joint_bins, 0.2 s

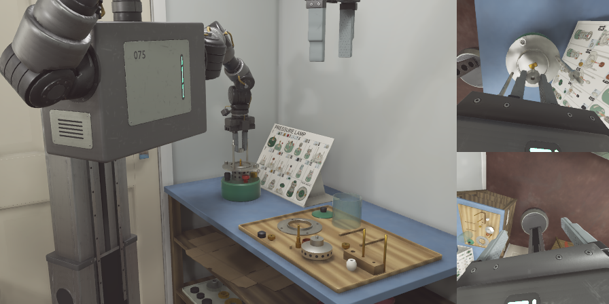R joints 141 -1 -130 69 -75 61 150, 555 -103 607, 0 0 -100, 0 -100 0, 110. L joints 73 123 -134 63 -38 32 13, -143 802 197, 1 0 -100, 49 87 0, 26. Torso joints 891. Base. Camera 832 -853 639, -51 83 -23, 85 52 -2

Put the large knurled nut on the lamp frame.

128 129 129 129 128 127 128 255 140 126 116 123 131 126 128 52 128 128 128 128
